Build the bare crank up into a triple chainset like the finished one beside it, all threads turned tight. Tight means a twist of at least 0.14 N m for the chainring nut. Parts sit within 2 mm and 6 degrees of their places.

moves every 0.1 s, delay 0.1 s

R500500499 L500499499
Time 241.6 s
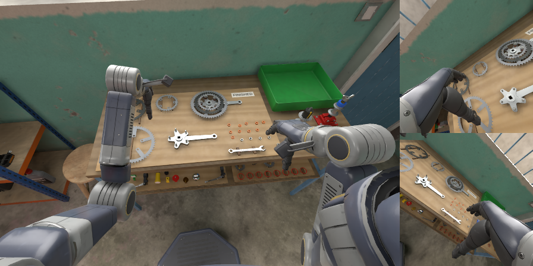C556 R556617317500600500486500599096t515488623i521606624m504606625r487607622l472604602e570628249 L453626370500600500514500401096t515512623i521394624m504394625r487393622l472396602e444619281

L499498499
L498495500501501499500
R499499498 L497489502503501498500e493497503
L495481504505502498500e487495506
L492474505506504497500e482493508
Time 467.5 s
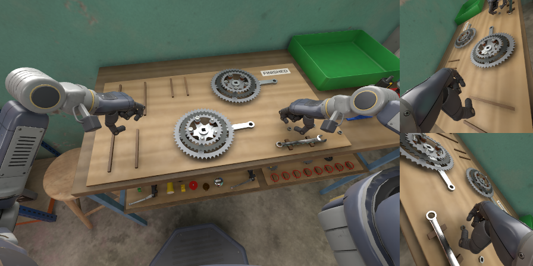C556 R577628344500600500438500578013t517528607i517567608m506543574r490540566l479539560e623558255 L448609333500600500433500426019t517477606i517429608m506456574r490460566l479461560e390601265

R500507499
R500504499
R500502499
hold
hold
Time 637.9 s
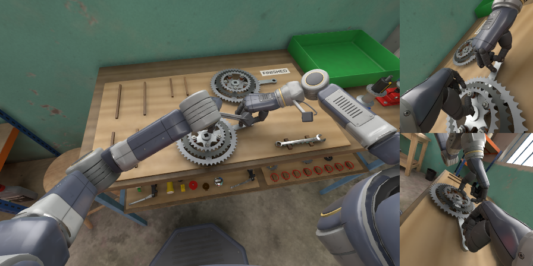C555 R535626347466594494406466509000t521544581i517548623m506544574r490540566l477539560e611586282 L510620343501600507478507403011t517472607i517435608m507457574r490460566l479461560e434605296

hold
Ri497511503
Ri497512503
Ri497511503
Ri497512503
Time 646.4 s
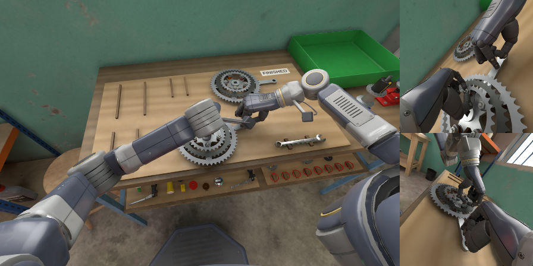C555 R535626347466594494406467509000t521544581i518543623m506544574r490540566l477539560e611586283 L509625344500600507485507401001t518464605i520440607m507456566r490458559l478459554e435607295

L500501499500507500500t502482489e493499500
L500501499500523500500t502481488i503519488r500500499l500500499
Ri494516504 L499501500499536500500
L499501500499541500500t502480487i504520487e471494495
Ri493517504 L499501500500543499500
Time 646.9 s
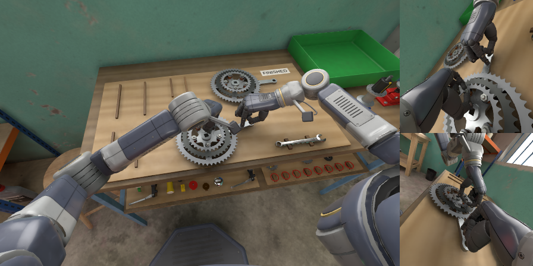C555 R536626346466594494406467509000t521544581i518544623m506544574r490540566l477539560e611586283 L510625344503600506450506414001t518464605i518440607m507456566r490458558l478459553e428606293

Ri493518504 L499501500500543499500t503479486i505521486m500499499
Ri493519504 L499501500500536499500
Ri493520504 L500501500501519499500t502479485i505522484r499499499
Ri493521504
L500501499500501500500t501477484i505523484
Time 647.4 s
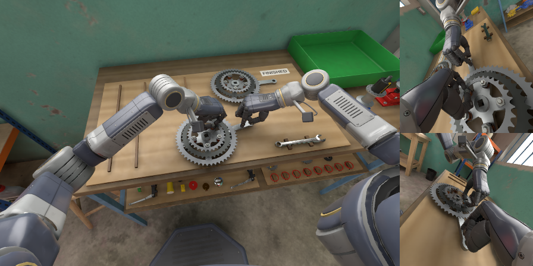C555 R536626346466594494406467509000t521544581i518545623m506544574r490540566l477539560e611586282 L509626344506600504411507454001t520464606i518440608m507455565r490458558l478459553e420602294

hold
Ri492521504 Lt502477483i506524482m500500499l500500499
hold
Ri492522504 Lt501484490i504516490
Ri492523504 L499500499t500497499i501503499m500500501l500500501
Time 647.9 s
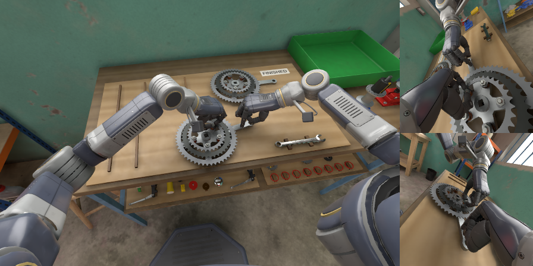C555 R536626346466594494406467509000t521544581i518545624m506544574r490540566l477539560e611586282 L509625344506600504411507455001t519463606i518440608m507455564r489458557l478459552e420601295

L499499499t500501500i500499500m500500501
L499497499t500503500i500497500
Ri492524503 L499496499500494500500t500505502i499496500
L499497500500479500500t500505500i499496500
L499499500500466500500t499504500m500501503r500500502l501500502
L499499499500461500500t499503499i500499500m500501505l500500503e514507501
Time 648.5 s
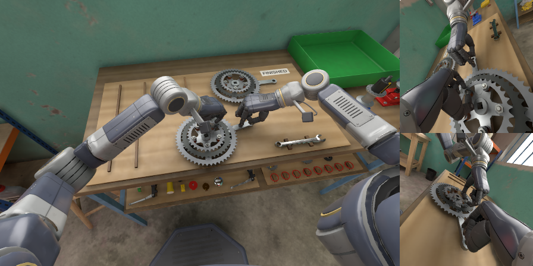C555 R536626347466594494406467509000t521544581i517551626m506544574r490540566l477539560e611586282 L509624344505600504422507437008t519468607i517435608m507455565r489458558l478459553e420602294

Ri493517502 L499499499500460500500m500500506r501503504l501502504
L500500499500460500500t499501500m500500506r500501503l500501503
Ri494516502 L500501499501460500500
Ri494515502 L499502499501460500500r500500502l501500502e535496510
Ri494514502 L499502499500466500500m500500501r500500502
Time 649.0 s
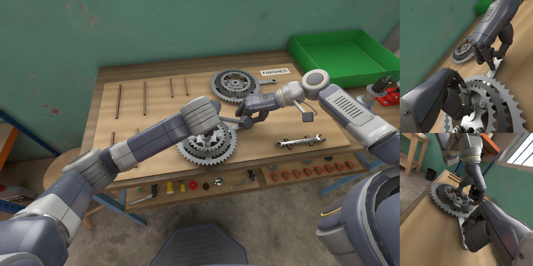C555 R536626347466594494406466509000t521544581i516552626m506544574r490540566l477539560e611586282 L509624343501600507486507401010t518470606i517435608m507456573r490459562l478460557e432605296

Ri494513502 L499501500500482501500
L499501500500495501500r500500502l500500501
Lr500500502
Ri495511501
hold
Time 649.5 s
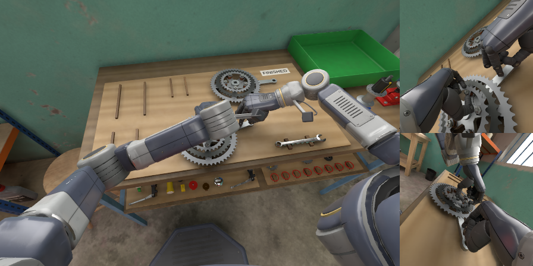C555 R535626347466594494406466509000t521544581i517551625m506544574r490540566l477539560e611586282 L509624343499600507510507401010t518470606i517435608m507456574r490459565l478461559e441604298

Ri495511502 Lt499498501i500503500r500501501
Ri495510502 L500501500t500496499i501504498r500501500
Ri496508502 L500501501t500499500i500502499
Ri496507501 L499502501t501496498i501505498r500500499
Ri497505501 Lt500501501i500501501r500500501
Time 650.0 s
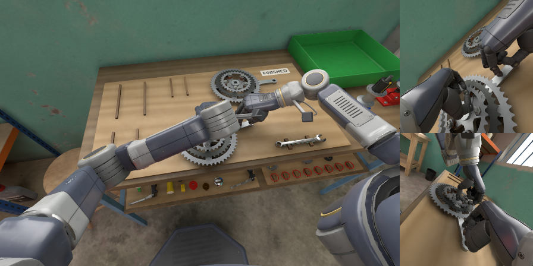C555 R535626347465594494406466509000t521544581i517552625m506544574r490540566l477539560e611586282 L510625343499600507510507401006t518468606i518438607m507456574r490460566l478460559e441604298

Ri497503501 L499502500t500497499i500503499r500499500
Ri497502501 L499502499t501492496i502508496m500500497r500499498l501500498
Ri498500501 L499502499t500501501i500499501m499500501r500499500l501500500
Ri498499500 Lr500500501
Ri499498499 Li499498502m500500502
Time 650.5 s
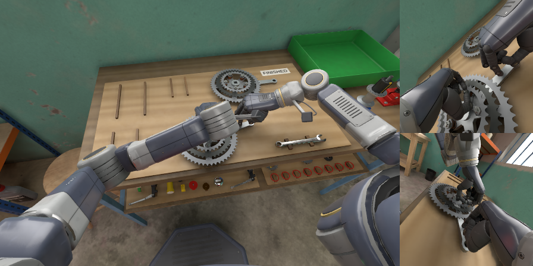C555 R535626347465594494406466509000t521544581i517549625m506544574r490540566l477539560e611586282 L510625343499600507510507401002t518465605i519440607m506456573r490459565l479460558e441604297

Ri499498499 Lt499503502i499498501
Ri499497499 Lt499500502
Ri500496499 Lt500497501i500499500
Ri500495498
Ri499498499
Ri500496498 Lt501494497i501508497m500500499r500500499
Lt502483489i503518489m500500497r500500497l500500498
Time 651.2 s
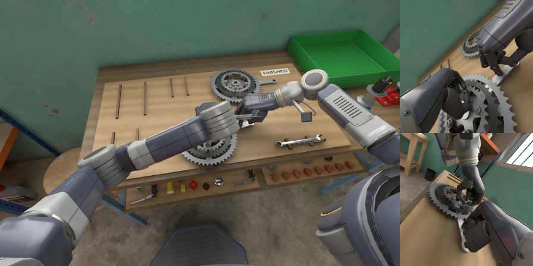C555 R535626347465594495406466509000t521544581i517548624m506544574r490540566l477539560e611586283 L510625343499600507510507401001t518464606i518439607m507456574r490459566l479461559e441604298

Lt504474481i506525481
Ri501491496 Lt504474480i506525481m500500497r500500497l501500497
Ri500494498 Lt504473480i505526480m500500497r500500497
Ri502489496 L500501500m500500497l501500498
Ri501492497 L499502500500501500500m500500497r500500497l500500498
Ri502489495 L499502500500516500500m500500497l500500498
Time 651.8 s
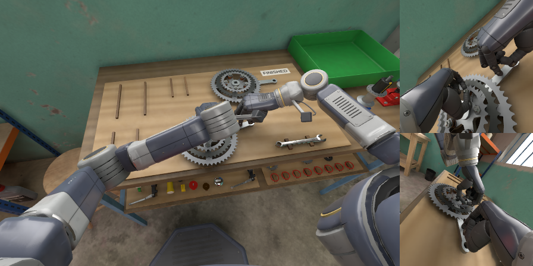C555 R535626347465594495407466509000t521544581i517547624m506544574r490540566l477539560e611586283 L510625343499600507510507401000t518463606i518439608m507456569r490460562l479460556e441604298

Ri502488494 L499501501499536500500
L499502502499547500500m500500497r500499497l500499498e458501490
L499502502500550500500
Ri501488494 L500502501501550500500
L501502501500550500500t499474479i507527478m500499498r500499498l500499498
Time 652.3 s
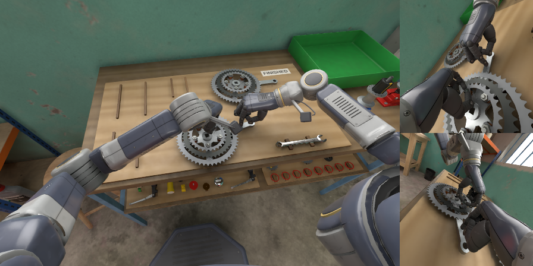C555 R535626347465594495407466509000t521544581i520544623m506544574r490540566l477539560e612586282 L510625343503600505449506414000t523463606i518439608m507456565r490459558l479460553e426604294

Ri501489495 L502502500500549500500
Ri503488495 L503502499500548499500
L500501501501540499500t495478482r499499499
Ri502490495 L496500501500530499500t498490496i506526481r499498499
L494500500500522500500t499496506i506524481e507490509
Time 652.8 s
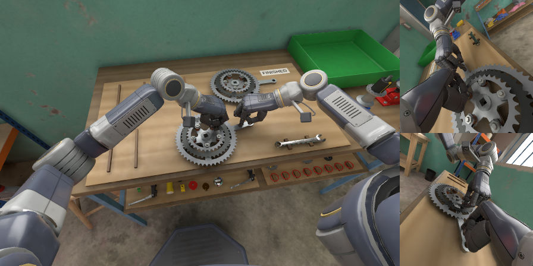C555 R534626346465593494407465509000t521544581i518545624m506544574r490540566l477539560e610586282 L511625344507600501402507482000t522441589i519446605m507455563r490458556l478459551e421597298

Ri501492496 L492501500500516500500t500498507i506524481r500499500e504491507
L491501500500509500500t500497504i506525479
Lt500496503i507526478
Ri502489495 Li507527476l499500500
R498500500500500500500i502491496 L498500500500500500500
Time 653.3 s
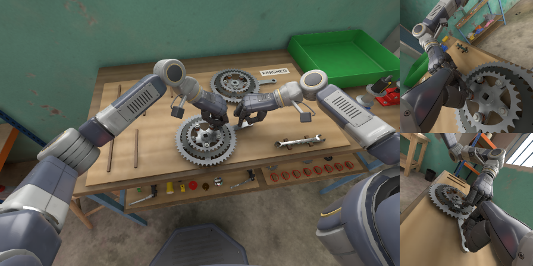C555 R534626346465593494407465509000t521544581i517547624m506544574r490540566l477539560e610586282 L511625344507600500401507507000t523436591i519447608m507455563r490457556l478458551e424593302

Lt499496502i507528474
Ri501493496 Li507527475
R500500498i499501501 Lt499495502i507526476
Lt499496502i507525476
Ri499503502 Lt498497503i506524478m500499499r500500499l500499499
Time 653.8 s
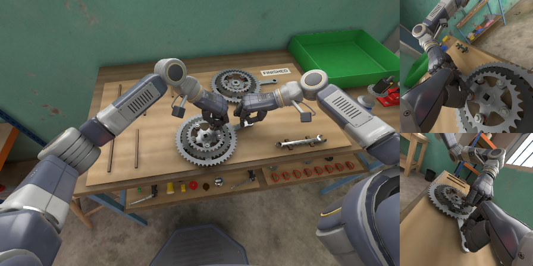C556 R534626346465593494407465509000t521544581i519539620m506544574r490540566l477539560e611586281 L512624343507600500401507507000t524437591i519449607m507455563r490457556l477458551e425593301

Lt498500505i505520482m500499497r500499498l500499498
Ri499502500 Lt497503508i504516487
Ri498502500 Lt496506509i503512490m500499497r500499498l500499498
Ri498502500 Lt496509512i502508494m500499498r500499498
Ri498503500 Lt495512513i501504497m500499498
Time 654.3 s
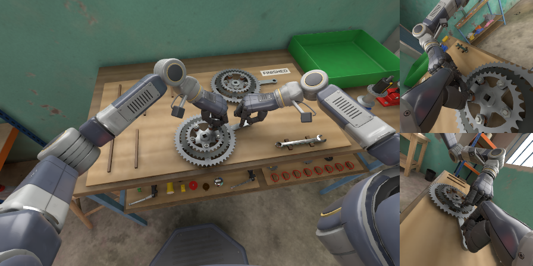C556 R534626346465593494407465509000t521543581i518543623m506544574r490540566l477539560e611586281 L512624343507600500401507507000t524440591i520451607m507454560r490456554l477457549e425593301

Ri498503501 Lt495516514i500499499
Ri498504501 Li500499499m500501503r500500502l501501502
Ri498504501 Lm500502506r500501504l501502504
R499498499i497505501 Lm500502507r500502505l501502505
R499496499 Lm500501505r500502504l501502504
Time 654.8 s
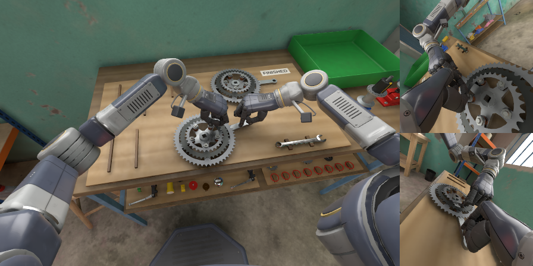C556 R534626346465593494407465509000t521543581i518545624m506544574r490540566l477539560e611586282 L512624344507600500401507507000t521445595i519449609m507455561r490456555l478458550e425593301

R499494499i498504501 Lm500500503r500501503l501501503
R499493499i499502501 Lm500500502
R497493500500498499500i500502501 L499501499m500500502
R496494500500496498500 Lt497510510i500502497r500500501
R496497500500497498500
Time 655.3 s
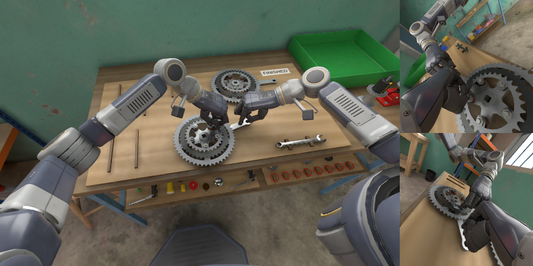C556 R534623346465594494406466508000t521544581i517548625m506544574r490540566l477539560e611585283 L512624344507600500401507507000t521445595i519448609m507456567r490458560l478460554e425593301

R498500500
Lt498510511
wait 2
Lm500500501r500501501l501500501
hold
Lm500500502
Ll500500501
Lr500500501
hold
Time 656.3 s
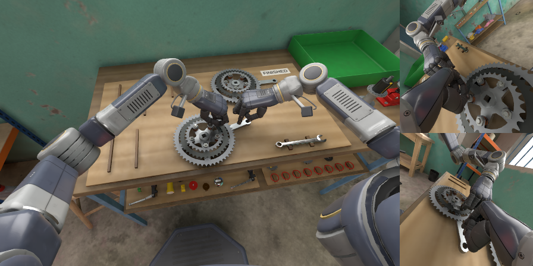C556 R533623346467594493406467506000t521544581i517548625m506544574r490540566l477539560e611584284 L512624344507600500401507507000t520445596i519448609m507456570r490459562l479460556e425593301

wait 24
R497503500500499500500
R495506501
R496508501e497500505
R498507500
R500506499500500500500
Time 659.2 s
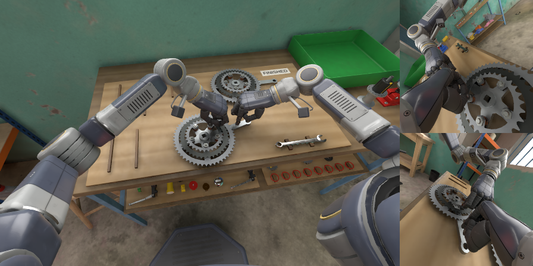C556 R532625347467594492406467505000t521544581i517548625m506544574r490540566l477539560e610585286 L512624344507600500401507507000t520445596i519448609m507456570r490459562l479460556e425593301

R500506499
R500508499
R500510499i500499500
hold
hold
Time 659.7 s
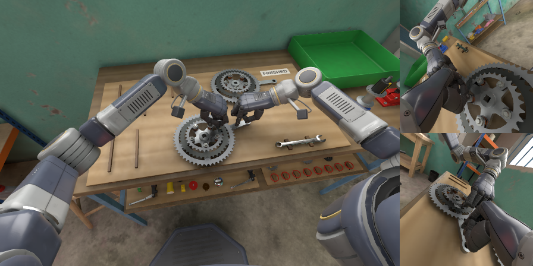C555 R532626348466594493406466505000t521544581i517548625m506544574r490540566l477539560e609586286 L512625344507600500401507507000t520445596i519448609m507456570r490459562l479460556e425593302

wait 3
Lt498511510
Lt498516511i500498497m499500502r500500501l500501501
Ri499498499 Lt498522512i499491498m499501503r500500502l500501503
Lt498525512i499487498m500501504
Lt498527511i499490498m500500502r500500502
Ri500497499 Lt498523507m500499502r500500502l500500501
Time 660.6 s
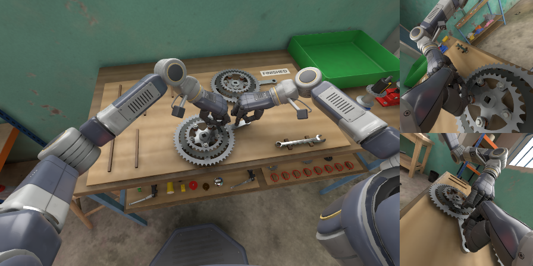C555 R532626348465594493406466505000t521544581i517549625m506544574r490540566l477539560e609586286 L512624344508600500401508507000t519456602i518440608m506457572r490459564l478461558e425593302

Lt499521506
Lt499519505m500500501r500501501
Lt499517505
L495505501t499516505
Ri500495498 L495504501
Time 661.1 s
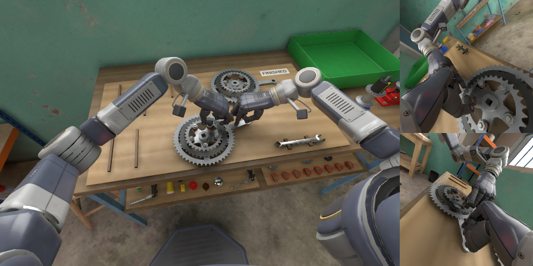C555 R532626348465593493406466505000t521544581i517550625m506544574r490540566l477539560e609586287 L513623344507600500401507507010t518470604i518434607m506456574r490460566l478461559e425593303

L495501501
L496498501500498499500
L499496500500491499500t500501501
Ri500497499 L500494499500484499500t501491499
L500495499500476500500t501488498
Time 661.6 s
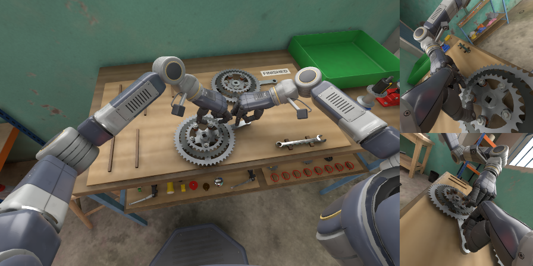C555 R532626348465593492406466505000t521544581i517547624m506544574r490540566l477539560e610586286 L512622344507600500400507501023t517483609i518434607m506457574r490460566l478461559e424593301

L499496499500469500500e487504493
L498496499500463500500e489504493
L497496498500458500500
L496496498500456500500
L496498498500456500500
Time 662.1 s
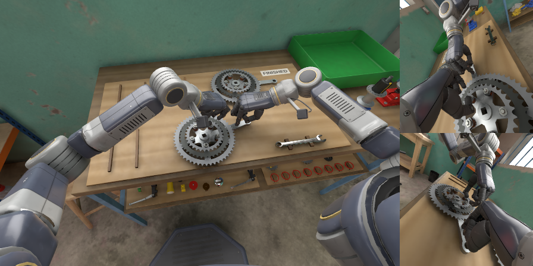C555 R532626348465594492406466505000t521544581i517547624m506544574r490540566l477539560e610586286 L511620344506600505418507443011t518471607i518434607m506457574r490460566l478461559e419596298

L495500499500456500500
L495501499500456500500
Ri500497499 L495502499499455500500e534499510
L496503499499459501500e535496510
L498503500500472501500e526497507
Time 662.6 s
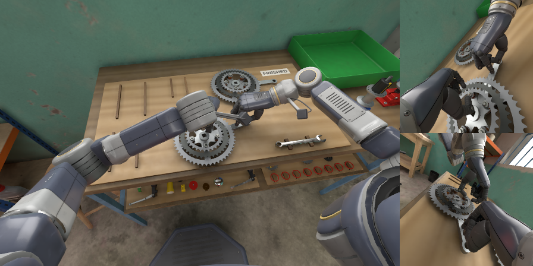C555 R532626348465594492406466505000t521544581i517548624m506544574r490540566l477539560e609586286 L508620343502600507487507401011t518471607i518434607m506457574r490460566l478461559e431599300

L499502500500485501500
L499501500
hold
hold
hold
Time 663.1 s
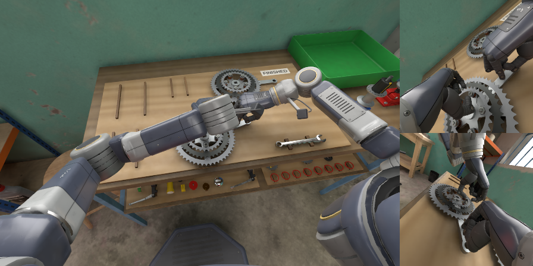C555 R532626348465594492406466505000t521544581i517548624m506544574r490540566l477539560e609586286 L507620343499600507514507401011t518471607i518434607m506457574r490460566l478461559e439598302

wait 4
L500506500500512500500
L500511501500523500500
Ri500497499 L499511501500517500500
L499508500
hold
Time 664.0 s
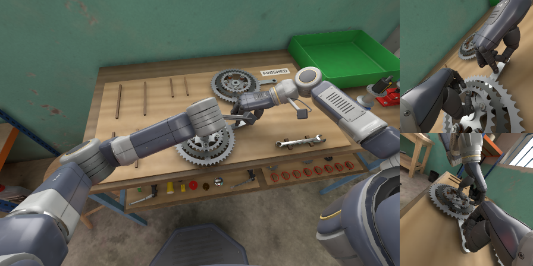C555 R532626348465594492406466505000t521544581i517547624m506544574r490540566l477539560e610586286 L507624344500600507493507401011t518471607i518435607m506457574r490460566l478461559e433600299

hold
Ri500498499
hold
Lt500498500i500503500
Ri500499500 L499500501t500497500i500504500
hold
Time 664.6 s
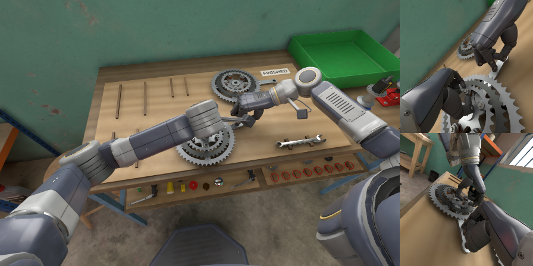C555 R532626348465594492406466505000t521544581i517547624m506544574r490540566l477539560e609586286 L508625343500600507492507401009t518470607i518436607m506457574r490460566l478461559e432601298

L500501501t500499499i500502499
Lt501492496i501508496m500500497r500499498l501500498
L500502500t500500499i500501499m500499500r499500500l501500500
L499502500t501494497i501506497m500500498r500500498l501500499
L499502499t500497499i501505499m500500497r500500497l500500498
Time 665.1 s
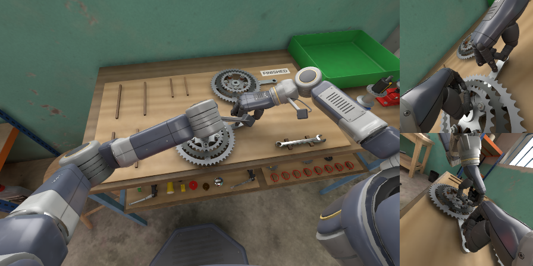C555 R532626348465594492406466505000t521544581i517548625m506544574r490540566l477539560e609586286 L507625344500600507492507401003t518466605i518440606m506456573r490460565l479461558e432601298

Lt500496499i501506499
Lm500500497r500500497l501500497
Lt500498499i500504499m500500497r500500497l501499498
L500502499t500497498i501505498m500500497l501499498
Lt501492496i502509495m500500497r500499498l500499498
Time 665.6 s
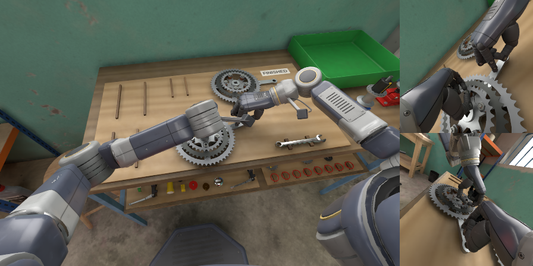C555 R532626348465594492406466505000t521544581i517548625m506544574r490540566l477539560e609586286 L507625344500600507492507401002t518465605i518441607m506456568r490460561l479460555e432601298

Lt501491496i502510495m500500499
Lt501489496i502512495
Lt501489495i502513494m500500501r499499500l500500501
L500502498t501488495
L500502498500502500500t501488493i501514492
L500502498500513500500t500487493
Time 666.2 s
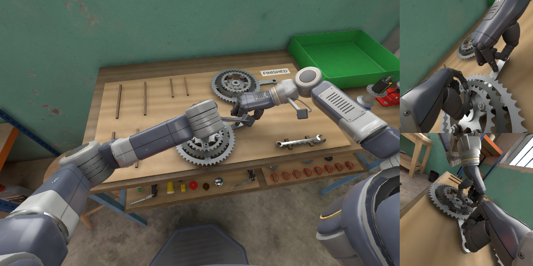C555 R532626348465594492406466505000t521544581i517548624m506544574r490540566l477539560e609586286 L507625344500600508493508401001t519465605i522441607m506456567r490459560l479460554e432601298

L500502499499525500500e476498494
L499502499499527500500t501486492i501515490
L499502499500525500500
L499502499500520500500t500485491i502517489l500500499
L499502499500516500500
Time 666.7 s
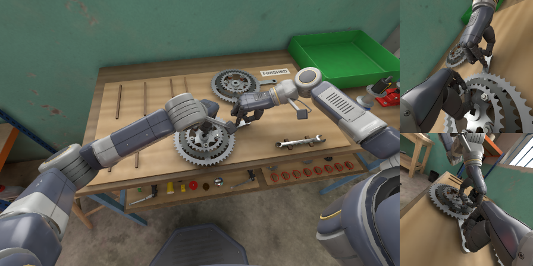C555 R532626348465594492406466505000t521544581i517548625m506544574r490540566l477539560e609586286 L507625344503600507454507411001t520465606i518440608m506456567r490459560l479460554e423601296

L499502499500509500500t499484490i504518488m500500499
hold
L500502498t498483490i504519487r500500499
Ri500498499 L499502498500501500500
Lt499482489i505520486m500499499
Ri500499499 Lt499486492i504516490
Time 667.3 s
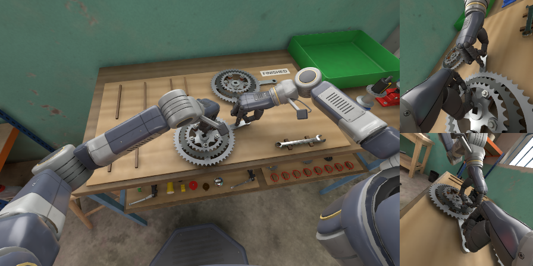C555 R532626348465594492406466505000t521544581i517548625m506544574r490540566l477539560e609586286 L507625344504600506445508417002t521465606i518440608m506456566r490459559l478460554e420601295

Ri499501500 Lt499495498i501506497m500501500
Lt500501500i500499500m500501501
Ri499502500 Lt500503500i500498500
Ri499502500 Lt500504500i500497500
Ri499503501 L500501499t500505501i499496500
Lt500503500
Ri499504501
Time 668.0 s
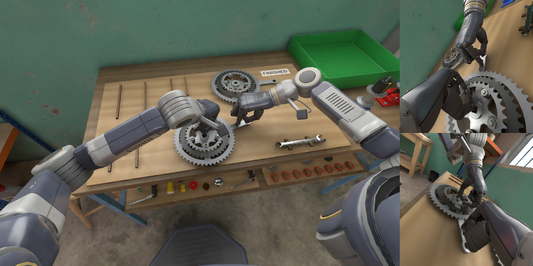C555 R532626348466594492406466505000t521544581i517547624m506544574r490540566l477539560e609586286 L507626344504600506445507417007t521468606i518437608m506457567r490459559l478460553e420601295

Li500499500
hold
Ri499505501 L499498500
L500495500
Ri498506501 L500492500t499501500m500500502r500500502l500500502
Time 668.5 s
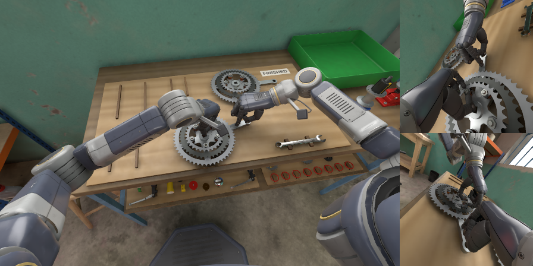C555 R532626348466594492406466505000t521544581i517548624m506544574r490540566l477539560e609586286 L507625344504600506445507417009t521470605i518435608m506457567r490459559l478460553e420601295

Ri498507501 L497489498500502500500t498501501m500500505e496492505
L493488495500505500500t497501501m500500506
Ri498507501 L486490488500508500500m500500505r500500502l500500502
L478494481500511500500
Ri498507501 L471498475500515500500r500500502
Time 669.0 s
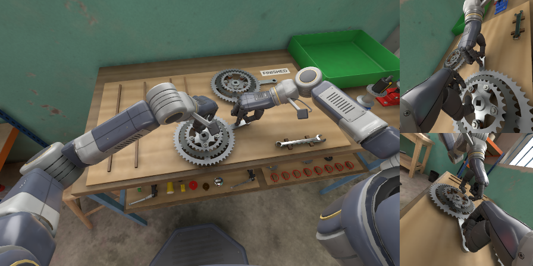C555 R532626348466594492406466505000t521544581i517549625m506544574r490540566l477539560e609586286 L503619340504600506437508422010t518471606i518435608m506457573r490459561l478460556e415598295

Ri498508502 L469501474499516500500t499500500m500500501r500500502l501500502
L478503481499512500500r500500502
L489503490500507500500r500500502
Ri498507501 L496503496l500501501
Lr500501501
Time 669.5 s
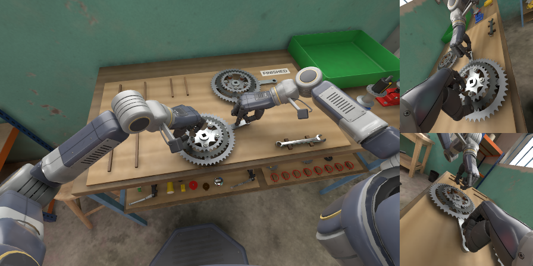C555 R533626348466594492406466505000t521544581i517550625m506544574r490540566l477539560e609586286 L492620331506600505423508437010t517471606i518434608m507457574r490459564l478460558e403602283

Lr500501501
Ll501500501
Ll501500501
Lr500500501
hold
Ri498508501
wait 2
Ri498508501 L499505500500501500500
Ri498509502 L499510501
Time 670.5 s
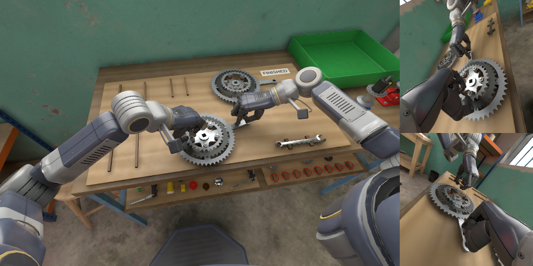C555 R533626348466594492406466505000t521544581i517549625m506544574r490540566l477539560e609586286 L492620330506600505423508437010t517471606i518434608m507457574r490460566l479461560e403602283

L499511501e499501497
L500508500e498500498
L499504500e500501498
L499502500
Ri498509502
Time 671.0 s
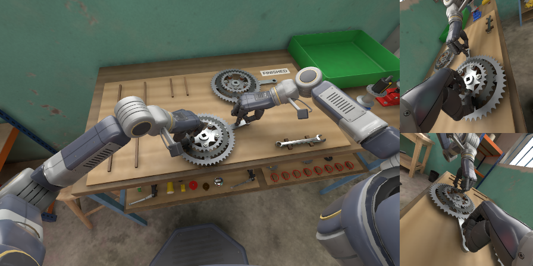C555 R533626348466594492406466505000t521544581i517550625m506544574r490540566l477539560e609586286 L492625331506600505422507438010t517471606i518434608m507457574r490460566l479461560e402603281

hold
Lt500497500i500503500
Ri498511502 L500500500t501495498i501505498m500500499r500500499l500500499
L501500500t500498500i500502500m500499500r500501500l500501500
L501501500t501495498i501505498m500500499r500500499l500500499
Lt501488495i502512495m500500497r500500497l500500498
